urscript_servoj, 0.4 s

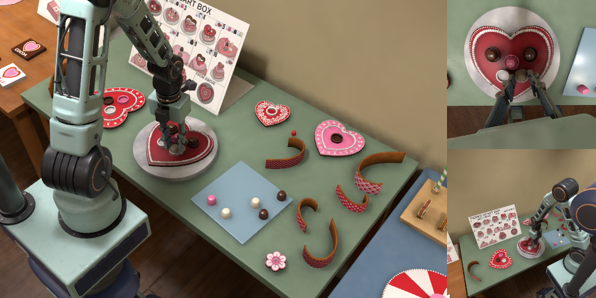R joints -23 24 -9 132 9 24 -8, 366 88 61, -1 0 -100, 25 -97 0, 33. Torso joints 418. Base. Camera -253 -627 1074, 51 44 -74, 65 -76 -1
servoj([-0.4008, 0.4220, -0.1600, 2.3105, 0.1572, 0.4265, -0.1396])
rq_move(194)
set_torso([0.418])
set_base([0.000, 0.000, 0.0000])

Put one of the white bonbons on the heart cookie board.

servoj([-0.4126, 0.3497, -0.1827, 2.3120, 0.1305, 0.4966, -0.1249])
